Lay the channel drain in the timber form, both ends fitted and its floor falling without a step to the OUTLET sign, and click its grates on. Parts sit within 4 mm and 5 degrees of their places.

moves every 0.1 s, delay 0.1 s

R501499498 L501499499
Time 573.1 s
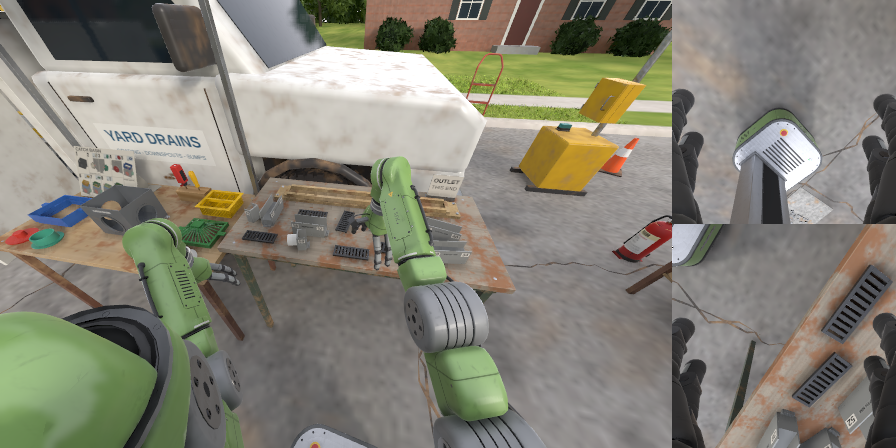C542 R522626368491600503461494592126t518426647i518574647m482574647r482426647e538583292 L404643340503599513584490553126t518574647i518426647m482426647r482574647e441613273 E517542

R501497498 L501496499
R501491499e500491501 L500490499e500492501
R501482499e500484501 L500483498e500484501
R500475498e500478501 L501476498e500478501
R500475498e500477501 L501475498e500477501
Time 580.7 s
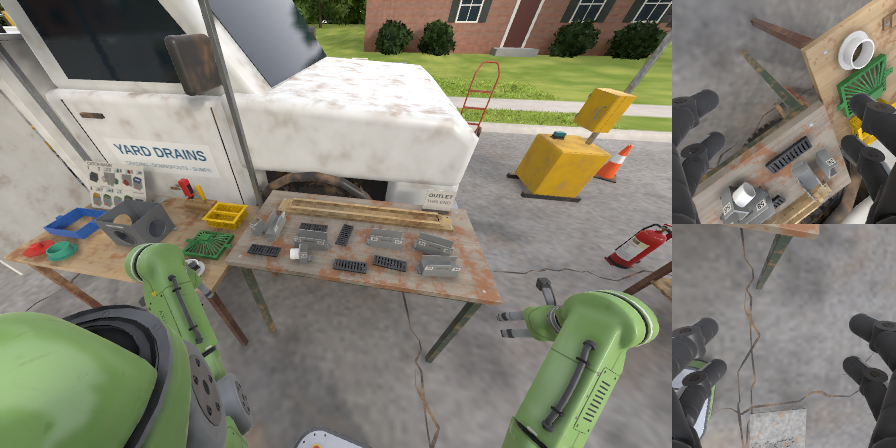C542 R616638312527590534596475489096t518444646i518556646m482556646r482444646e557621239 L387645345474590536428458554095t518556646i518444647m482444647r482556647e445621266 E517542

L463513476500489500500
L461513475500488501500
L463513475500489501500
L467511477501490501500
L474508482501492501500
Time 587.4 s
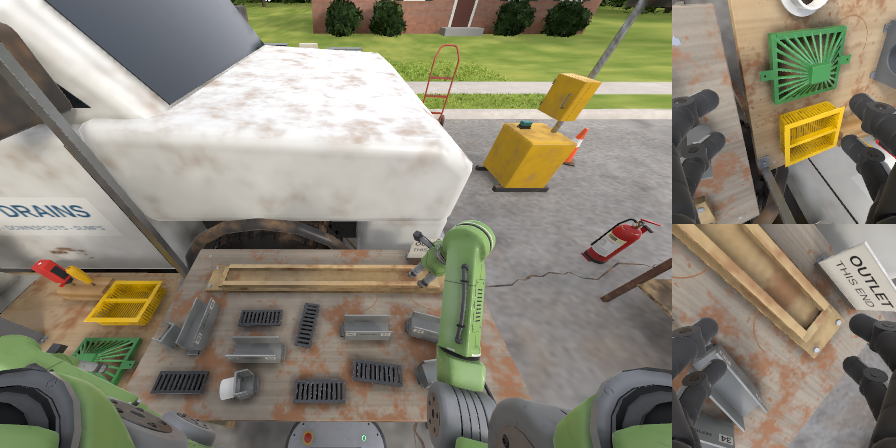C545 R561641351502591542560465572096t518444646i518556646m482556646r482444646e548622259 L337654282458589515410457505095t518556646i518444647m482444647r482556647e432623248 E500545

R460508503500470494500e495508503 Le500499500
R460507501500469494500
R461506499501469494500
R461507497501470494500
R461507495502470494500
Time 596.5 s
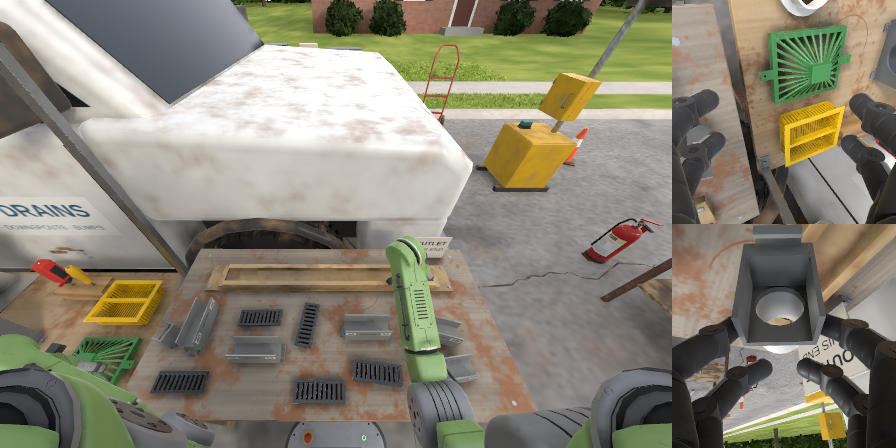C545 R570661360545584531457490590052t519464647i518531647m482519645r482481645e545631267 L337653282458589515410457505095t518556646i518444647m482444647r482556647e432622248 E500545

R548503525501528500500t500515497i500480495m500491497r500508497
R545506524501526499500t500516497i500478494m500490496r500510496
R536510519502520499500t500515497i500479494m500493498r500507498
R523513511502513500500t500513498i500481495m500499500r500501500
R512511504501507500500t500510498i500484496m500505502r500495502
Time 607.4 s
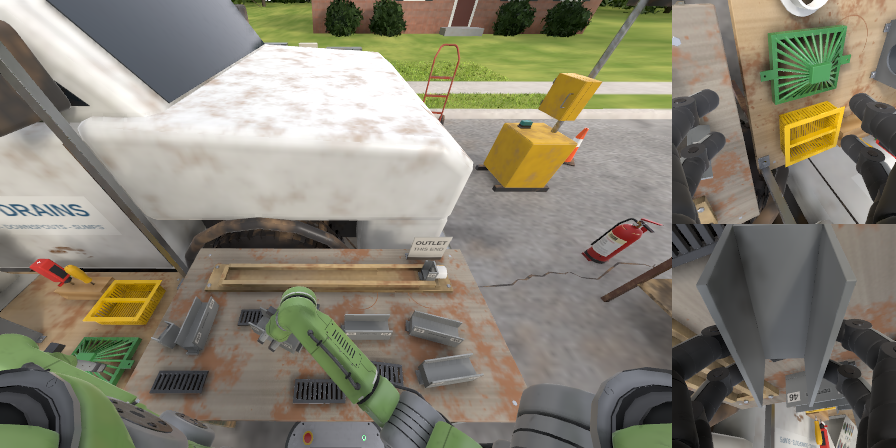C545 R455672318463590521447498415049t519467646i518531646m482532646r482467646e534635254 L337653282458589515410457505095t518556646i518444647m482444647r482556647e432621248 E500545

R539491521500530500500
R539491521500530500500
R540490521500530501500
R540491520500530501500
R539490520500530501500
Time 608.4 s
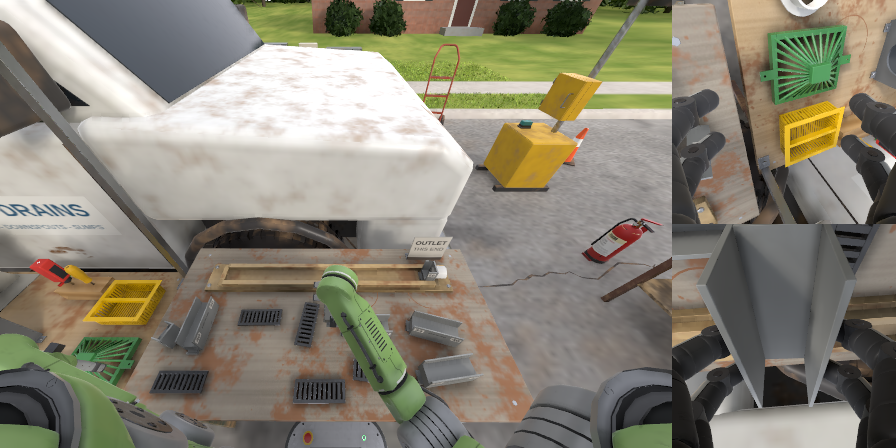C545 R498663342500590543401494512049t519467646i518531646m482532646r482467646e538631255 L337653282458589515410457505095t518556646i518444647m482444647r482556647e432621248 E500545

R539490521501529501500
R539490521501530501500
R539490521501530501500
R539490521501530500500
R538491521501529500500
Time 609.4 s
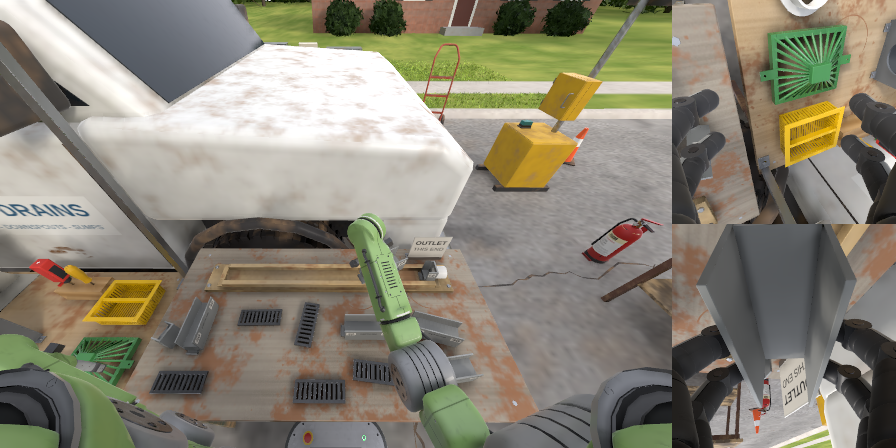C545 R541656365537590523467490594049t519467646i518531646m482532646r482467646e537620280 L337653282458589515410457505095t518556646i518444647m482444647r482556647e432621248 E500545

R539514516501522500500
R535523513501518500500
R530528508501513500500
R521526503501506500500
R512520500
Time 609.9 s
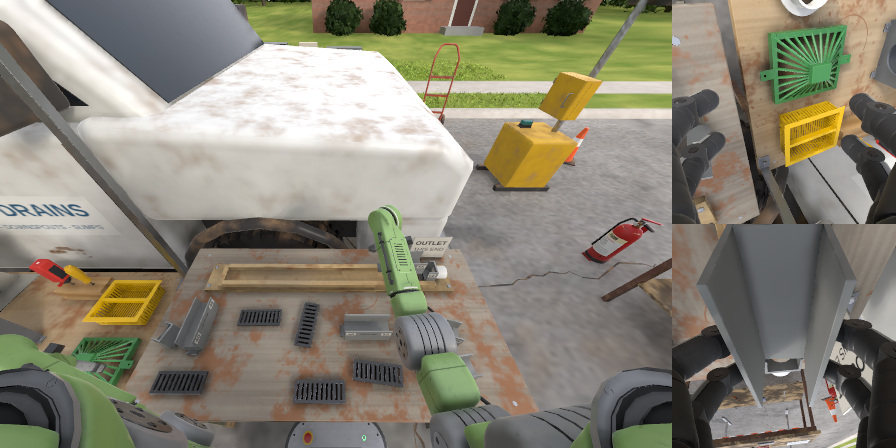C545 R559666372543590510500489599049t519467646i518531646m482532646r482467646e540618289 L337653282458589515410457505095t518556646i518444647m482444647r482556647e432621248 E500545

R504510499
R500502498
R499499499501500500500
R500499499
R501500499
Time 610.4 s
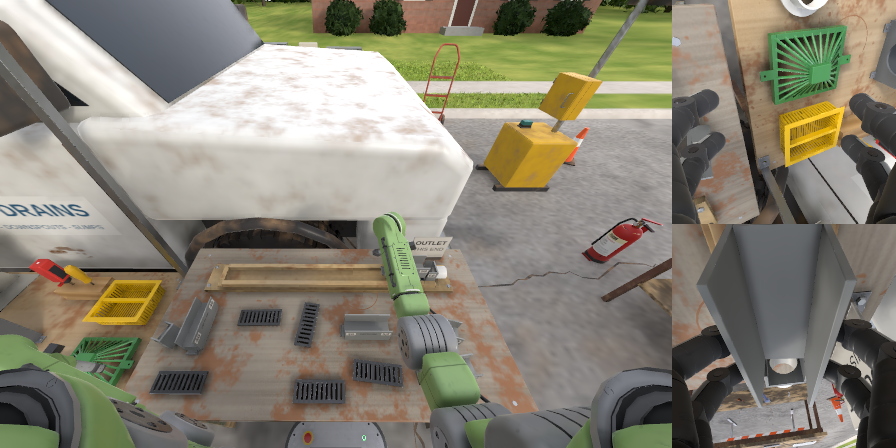C545 R562672373543590510501488599049t519467646i518531646m482532646r482467646e542620289 L337653282458589515410457505095t518556646i518444647m482444647r482556647e432621248 E500545

R503504499
R505508499500500501500
R505509499
R503508499
R501504496
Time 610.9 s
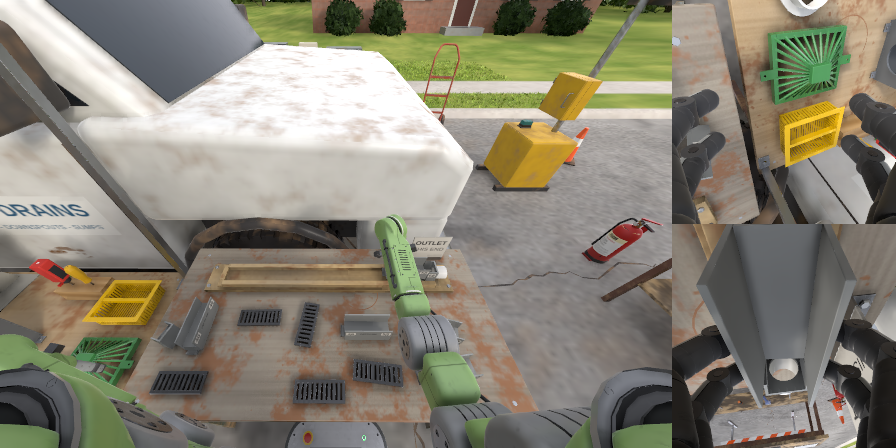C545 R564676373543590510501488599049t519467646i518531646m482532646r482467646e542621289 L337653282458589515410457505095t518556646i518444647m482444647r482556647e432621248 E500545

R501501494
R500503497497500500500
R500507502493500500500
R501512504492500500500
R501512503493500500500
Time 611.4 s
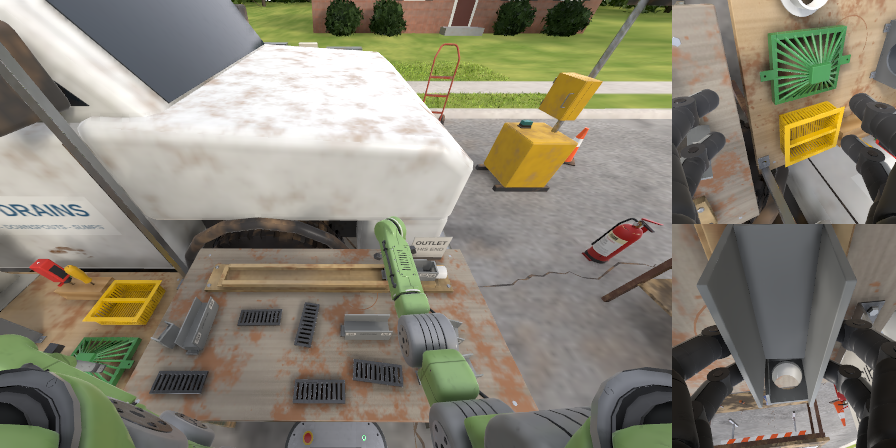C545 R564679373543590506501493600049t519467646i518532646m482532646r482467646e542620292 L337653282458589515410457505095t518556646i518444647m482444647r482556647e432621248 E500545

R500506502
hold
hold
hold
R501501498t500529490i500456480m500456480r500545480 L506500509502498499500
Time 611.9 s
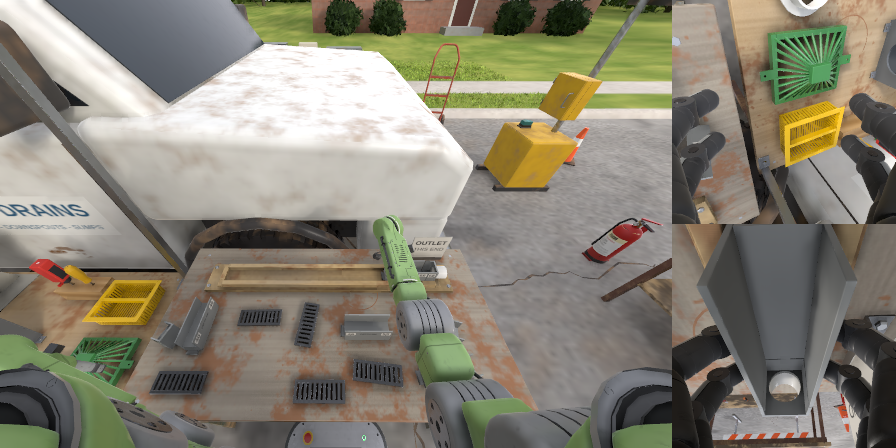C545 R564682374543590500501499600049t519467646i518531646m482532646r482467646e542617297 L337653282458589515410457505095t518556646i518444647m482444647r482556647e432621248 E500545

Rt500510498i500484497m500483497r500517497 L512501520504496497500
R501500499t500499500i500500501m500500501r500500501 L519502533507494494500
Rt500499500i500501500m500501500r500499500 L524503543509492492500
Rt500499500i500501500m500501500r500499500 L528504550510491491500
R501499499t500499500i500501500m500501500r500499500 L531504553510490490500
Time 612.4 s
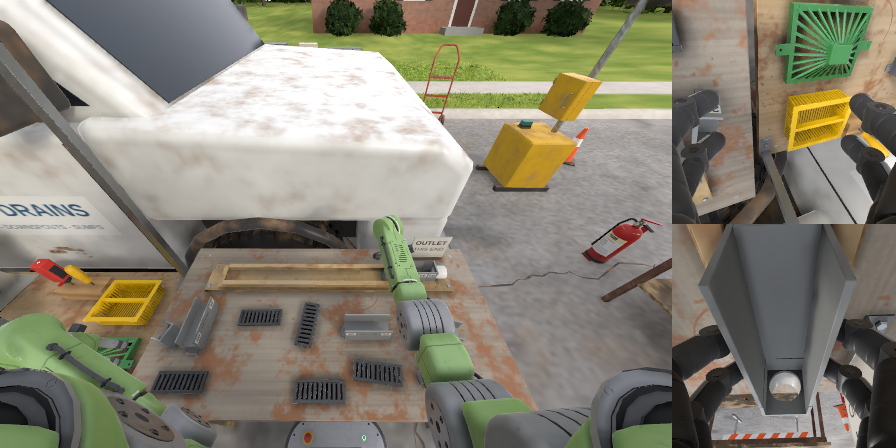C545 R564682374543590501501499600054t519464646i518534646m482534647r482465647e542618297 L346655299464591521407466490095t518556646i518444647m482444647r482556647e433620251 E500545

R501490499t500495500i500506500m500506500r500495500 L535504552510490489500
R502479498t500488501i500513500m500513500r500488500 L539504549509489488500
R509468491499497500500t500484501i500518500m500518500r500484500 L543504544508489487500
R518464481497492500500t500484501i500517500m500517500r500484500 L546504541508489487500
R528471471495487500500t500491500 L550505536506488487500
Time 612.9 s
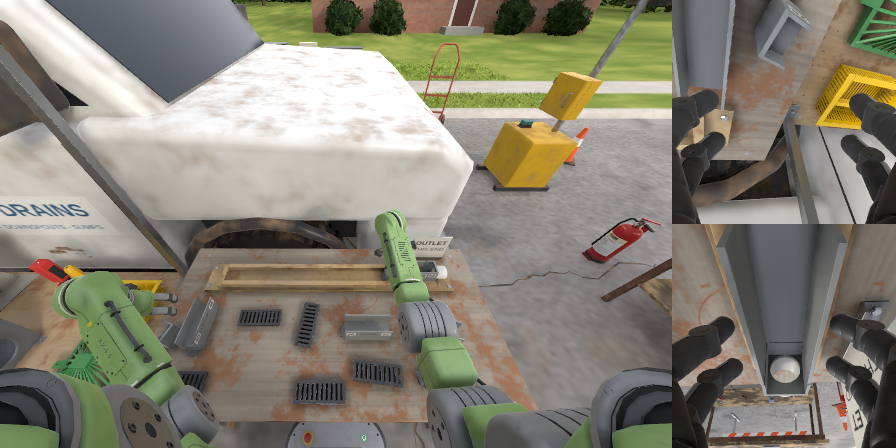C545 R566672371543590501497500600081t519451647i518548647m482548647r482452647e544617291 L367658326479593529406489467095t518556646i518444647m482444647r482556647e434617255 E500545

R537481463494484500500 L553505533505488486500e506500506
R540489460493483500500 L556505529504488486500e506502506
R541492460493483499500 L558505526502489486500e507501505
R540492460493483498500 L559505523501489486500
R540493460493483498500e504505482 L559505520501489486500e508502504
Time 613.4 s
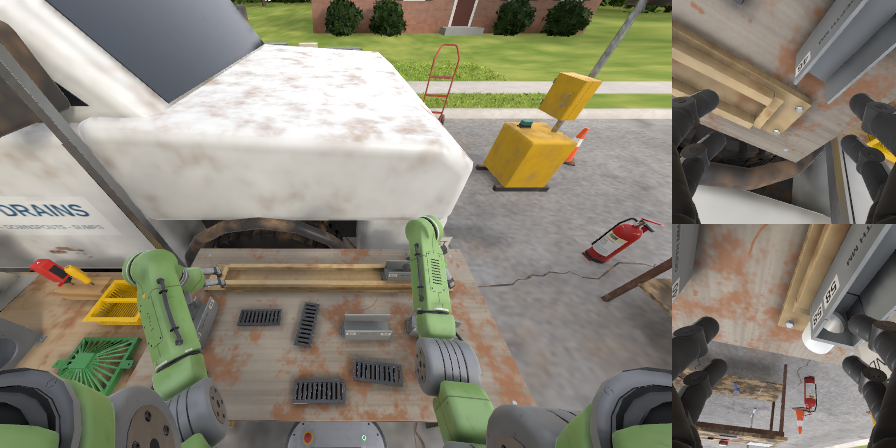C545 R585663352542591505467510594095t519445647i518556647m482556647r482445647e550624273 L396661343495595532417514446095t518556646i518444647m482444647r482556647e438617258 E500545

R540493460493482498500 L560505517500489486500e508503504
R539492459494482498500 L561505514498489486500
R539492459493483498500 L562505511497488486500
R539492460493483498500 L562505508497488486500
R539493460493483498500 L563506505496489487500
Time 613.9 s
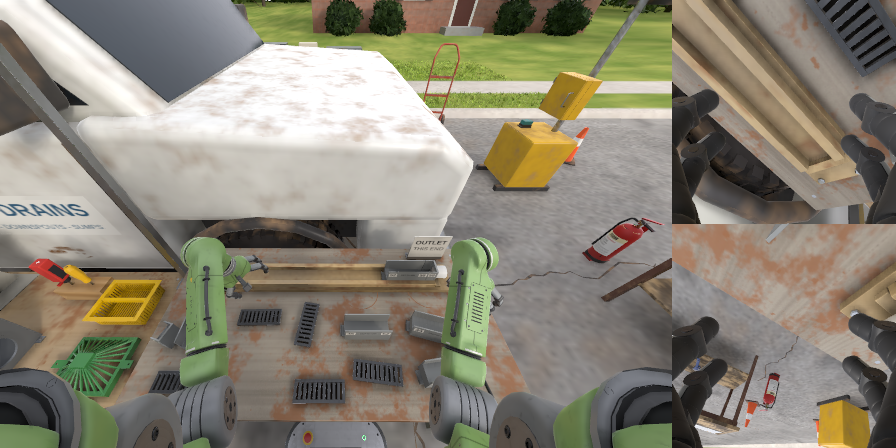C545 R605659333542590508441521578095t519445647i518556647m482556647r482445647e552626260 L427663351510595530434529430095t518556646i518444647m482444647r482556647e442616259 E500545

R539493461493483498500 L563506501495489487500
R539492461493482497500 L562505497494488487500
R539492460494482497500 L562505493493488487500
R538492460494483497500 L561505488491488488500
R538492460493483497500 L560506483490488489500
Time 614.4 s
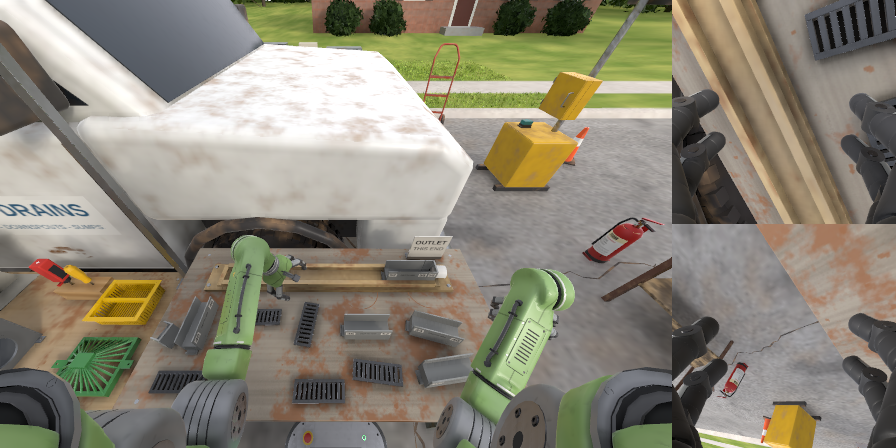C545 R626655312542590511420531552095t519445647i518556647m482556647r482445647e553629251 L461666351525594524459533415095t518556646i518444647m482444647r482556647e446614259 E500545

R539492461493482497500 L558506477490489490500
R539492461493482497500 L556505472489489491500
R537492462494483496500 L553505468488489492500
R534492464494485496500 L551505464487489492500
R526493472495488497500 L547505464487490493500
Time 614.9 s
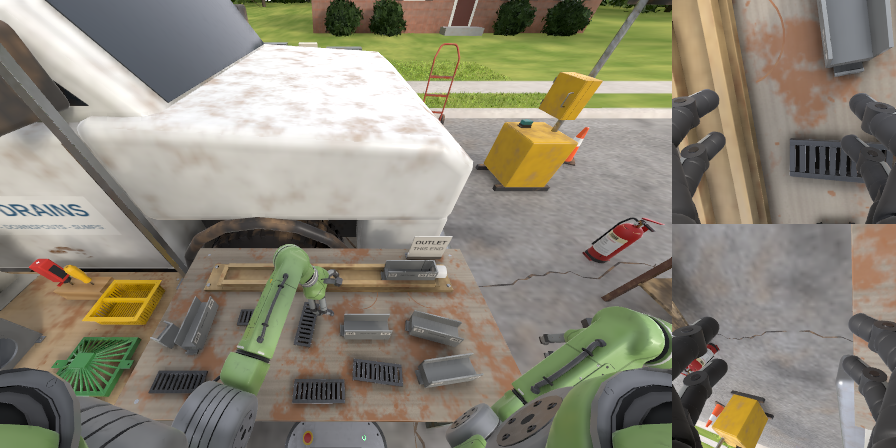C545 R649651289542589515410540516095t519445647i518556647m482556647r482445647e561629250 L496670336537592510486516402095t518556646i518444647m482444647r482556647e450612256 E500545

R517495481497492498500 L542504468489492494500
R507498490498496499500 L531504475491494496500
L520502483494496497500
L509500492497498498500
R499498500
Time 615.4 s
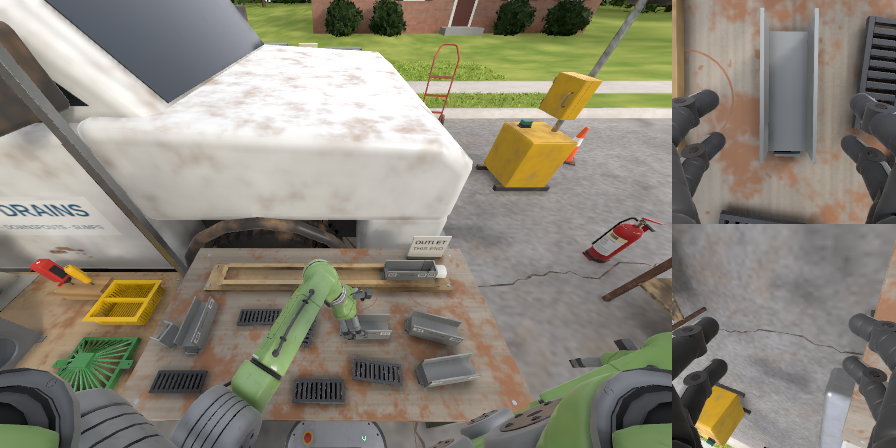C545 R656650282542589516409542505095t519445647i518556647m482556647r482445647e564628250 L514672323543590500499501400095t518556646i518444647m482444647r482556647e452611254 E500545

Re502505500 L499499499500500499500e500525500
Re501501501 Le500527500
R499499499 L499500499
hold
Re500505500
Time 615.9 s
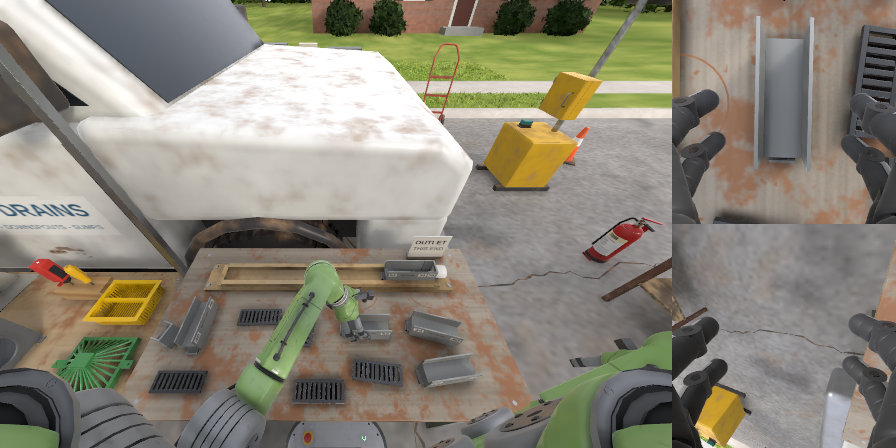C545 R656650282542589516409542505095t519445647i518556647m482556647r482445647e564628250 L514672323543590500500500400095t518556646i518444647m482444647r482556647e452618254 E500545

hold
L498499499
hold
L498500499
hold
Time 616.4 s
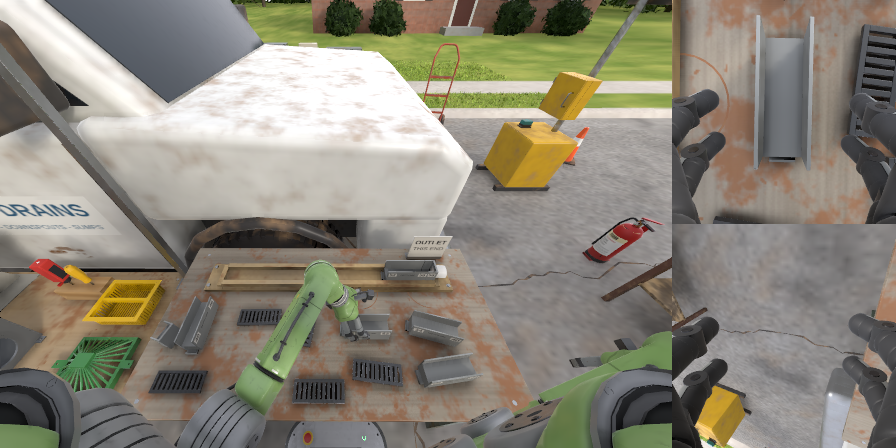C545 R656650282542589516409542505095t519445647i518556647m482556647r482445647e565629250 L514672323543590500500500400095t518556646i518444647m482444647r482556647e452618254 E500545

hold
hold
L503507500t500492500i500505500m500505500r500495500
L507516500t500487500i500511500m500511500r500489500
L510522499t500487500i500511500m500511500r500489500
L511524500t500493500i500511500m500511500r500489500
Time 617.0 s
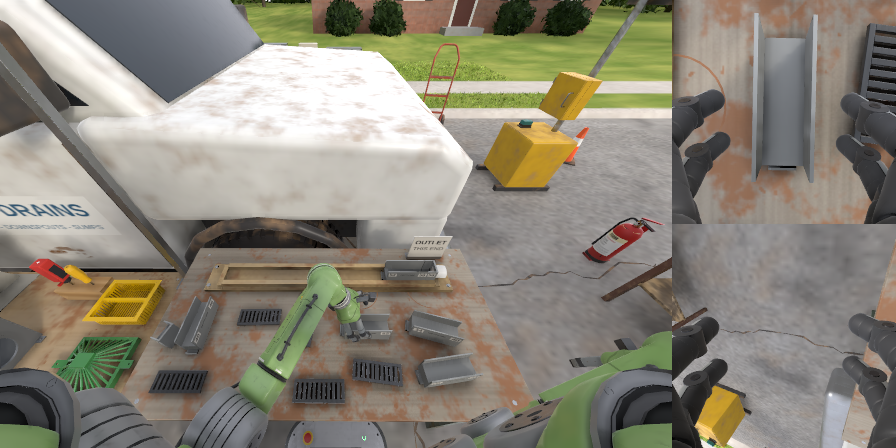C545 R656650282542589516409542505095t519445647i518556647m482556647r482445647e565629250 L516676323543590500500500400080t518547647i518451647m482451647r482549647e452619255 E500545

L510522499500499499500t500497500i500512500m500512500r500488500
L507517499t500498500i500512500m500512500r500488500
L504509499t500496500i500512500m500512500r500488500
L501503499t500492500i500505500m500505500r500495500
Lt500488500i500505500m500501500r500500499
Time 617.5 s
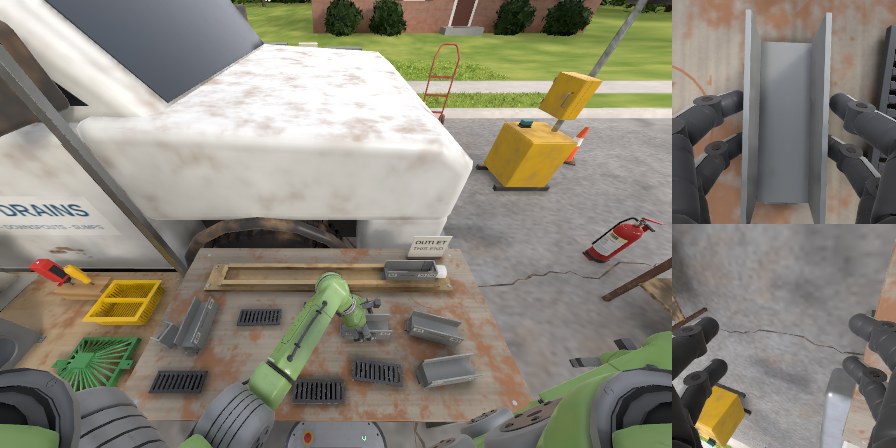C545 R656650282542589516409542505095t519445647i518556647m482556647r482445647e565629250 L521686323544590500500500400056t518538647i518466647m482466647r482535647e454622257 E500545

Lt500492499i500514497m500515497r500485497
Lt500480494i500535487m500536487r500464487
L499500499t500466486i500553472m500553472r500447473
L499498499t500462484i500555468m500555468r500444469
L499491502
L500482508501500500500
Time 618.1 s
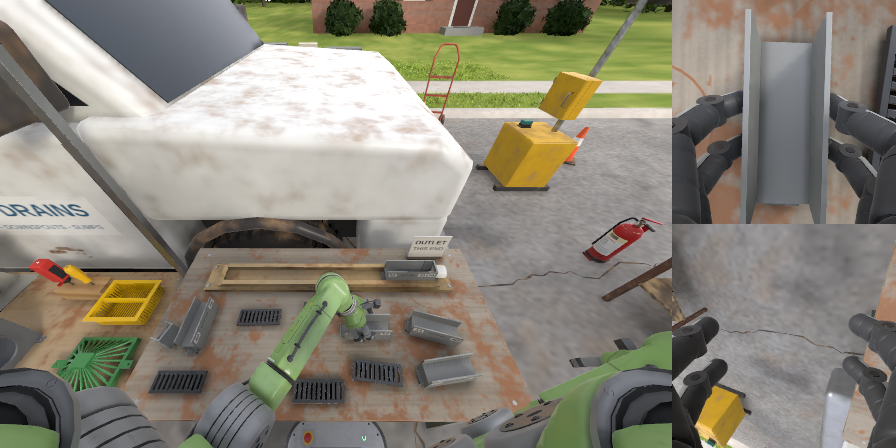C545 R656650282542589516409542505095t519445647i518556647m482556647r482445647e565629250 L521686323544590500500500400049t518533646i518469646m482468646r482533646e454622257 E500545

L501476521502500500500
L501475534503500500500
L501479547503501500500
L502485554504501499500
L502489556504500499500
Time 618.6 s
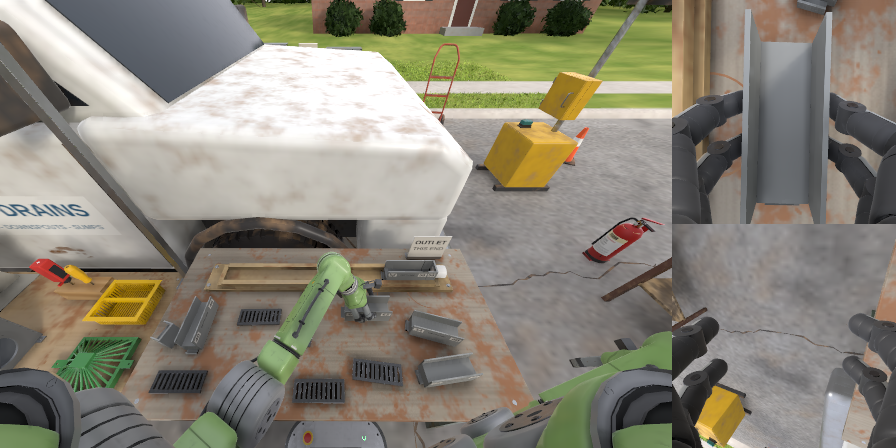C545 R656650283542589516409542505095t519445647i518556647m482556647r482445647e565629250 L522676338544590502499503400049t518533646i518469646m482468646r482533646e459618268 E500545

L502492556504499500500
L501493551505499500500
L501493544504500499500
L500495533503500499500
L500496522503500500500
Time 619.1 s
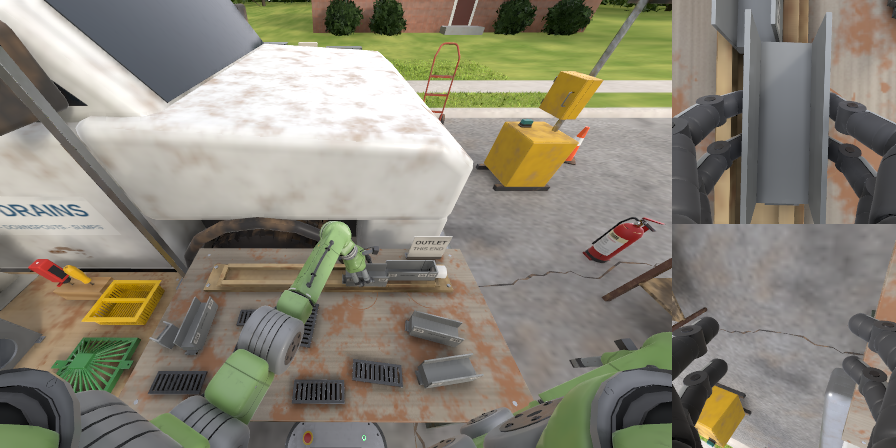C545 R656650282542589516409542505095t519445647i518556647m482556647r482445647e564629249 L523673366545589507499509400049t518533646i518468646m482468646r482533646e465611290 E500545

L499497509
R499499498 L499497501
hold
L499498499
hold
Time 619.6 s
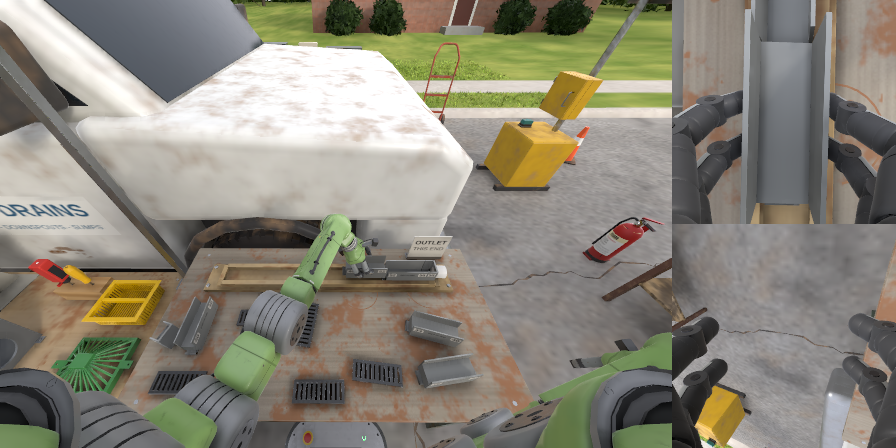C545 R656650282542589516409542505095t519445647i518556647m482556647r482445647e564629249 L523672372545589509499511401049t518533646i518469646m482468646r482533646e467609295 E500545

L499499499
L502502499501499500500
L504505500
L503507500
L501506499
